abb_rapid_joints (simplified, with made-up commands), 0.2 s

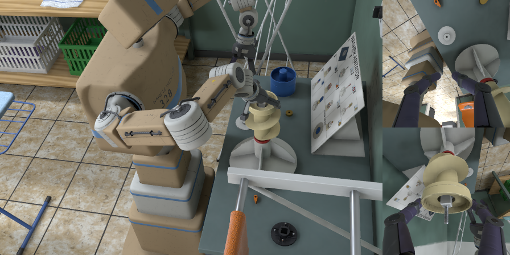R joints 119 23 -101 107 -46 14 23, 405 -3 336, 16 56 -81, -96 29 1, 91, tips 0 -54 146, 0 54 147. L joints 110 47 -96 126 -72 24 -28, 298 201 246, -12 -30 -95, 93 -37 0, 21, tips 0 19 146, 0 -19 147. Torso joints 493. Base. Camera 542 -1032 1325, -25 65 -72, 97 23 -13
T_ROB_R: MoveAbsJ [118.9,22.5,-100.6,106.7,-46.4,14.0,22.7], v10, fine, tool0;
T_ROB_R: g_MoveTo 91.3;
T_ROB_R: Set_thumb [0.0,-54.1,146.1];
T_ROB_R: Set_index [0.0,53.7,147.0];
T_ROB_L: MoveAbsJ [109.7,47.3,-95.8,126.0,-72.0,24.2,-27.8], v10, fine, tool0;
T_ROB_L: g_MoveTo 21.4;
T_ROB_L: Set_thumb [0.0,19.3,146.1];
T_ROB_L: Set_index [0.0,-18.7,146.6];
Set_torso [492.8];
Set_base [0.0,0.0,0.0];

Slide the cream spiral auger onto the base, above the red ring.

T_ROB_R: MoveAbsJ [118.0,22.6,-100.9,107.3,-46.0,13.0,22.5], v40, fine, tool0;
T_ROB_R: g_MoveTo 76.4;
T_ROB_R: Set_thumb [0.0,-17.8,141.3];
T_ROB_R: Set_index [0.0,-0.5,134.1];
T_ROB_L: g_MoveTo 21.8;
T_ROB_L: Set_thumb [0.0,19.5,146.3];
T_ROB_L: Set_index [0.0,-19.3,146.7];
